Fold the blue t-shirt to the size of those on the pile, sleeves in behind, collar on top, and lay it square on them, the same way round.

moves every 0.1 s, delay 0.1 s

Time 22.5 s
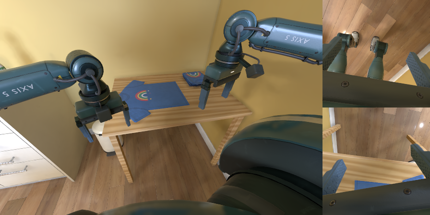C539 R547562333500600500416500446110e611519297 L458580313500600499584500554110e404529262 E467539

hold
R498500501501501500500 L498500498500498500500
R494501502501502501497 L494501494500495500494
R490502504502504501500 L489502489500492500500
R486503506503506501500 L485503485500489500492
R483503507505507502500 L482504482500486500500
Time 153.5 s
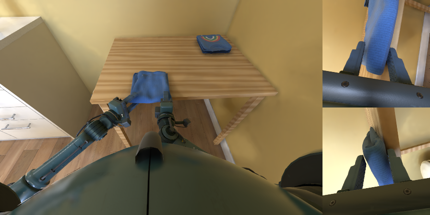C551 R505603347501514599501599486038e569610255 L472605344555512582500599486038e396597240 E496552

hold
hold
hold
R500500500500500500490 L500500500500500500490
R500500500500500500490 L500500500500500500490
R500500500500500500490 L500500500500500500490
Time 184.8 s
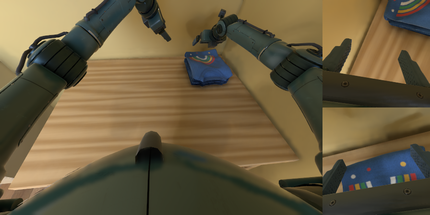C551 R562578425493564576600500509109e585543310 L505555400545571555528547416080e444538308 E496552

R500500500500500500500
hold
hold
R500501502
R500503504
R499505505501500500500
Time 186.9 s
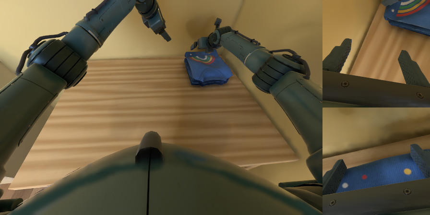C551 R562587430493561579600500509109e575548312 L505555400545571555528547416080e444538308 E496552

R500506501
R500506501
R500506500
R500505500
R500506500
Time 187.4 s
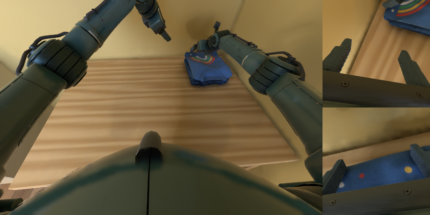C551 R562590430493561579600500509109e574549312 L505555400545571555528547416080e444538308 E496552

R499506500
R499507500
R499507500e497497501
R499508499e499494502
R500506499e499494502
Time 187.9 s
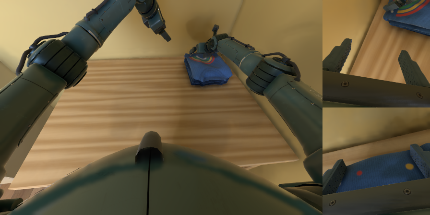C551 R561593430493561579600500509109e572549313 L505555400545571555528547416080e444538308 E496552

R501505500e498497501
R501504500e498499501
hold
R500501500 L500500500
R500501500
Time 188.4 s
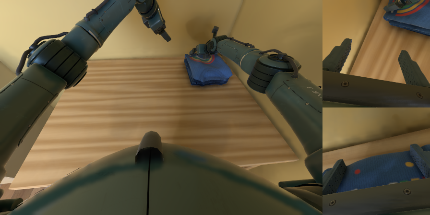C551 R562593431493561579600500509109e572548313 L505555400545571555528547416080e444538308 E496552

hold
hold
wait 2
R501496498499500500500
R501490497
R501483496
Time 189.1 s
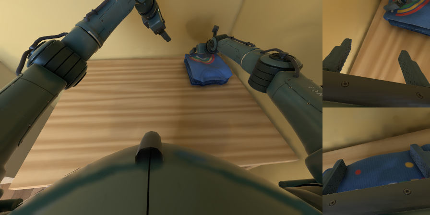C551 R562592430493562579600500509109e574546313 L505555400545571555528547416080e444538308 E496552

R500478494499500500500
R501473492
R500471490498500500500
R499471488
R498470486498500500500
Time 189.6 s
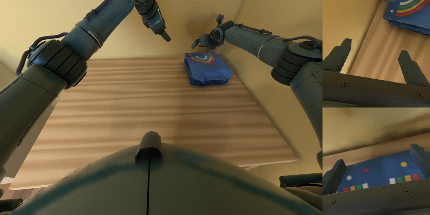C551 R562578425493563577600500509109e585537310 L505555400545571555528547416080e444538308 E496552

R498472485497500500500e516480493
R497471485e515479492
R496472485498500500500e512481494
R497472485497500499500
R497472485
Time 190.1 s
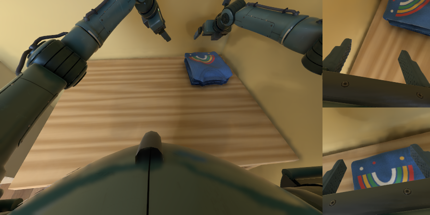C551 R560563418494566575600500508109e592527307 L505555400545571555528547416080e444538308 E496552

R497472486497499500500
R497475488497500500500
R497477489497500500500
R497482491
R498487494
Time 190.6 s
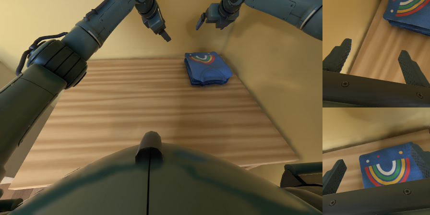C551 R559551411494569572600500509109e595521304 L505555400545571555528547416080e444538308 E496552

R499494497499500500500
R500498499
hold
hold
hold
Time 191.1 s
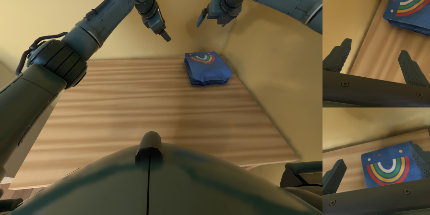C551 R559549410493570571600501509109e595520304 L505555400545571555528547416080e444538308 E496552

hold
hold
hold
hold
hold
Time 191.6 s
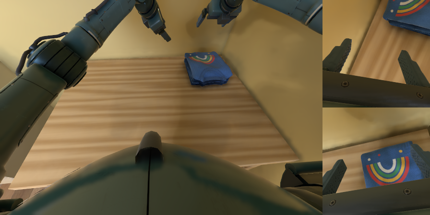C551 R559549410494570571600501509109e595520304 L505555400545571555529547416080e444538308 E496552

done
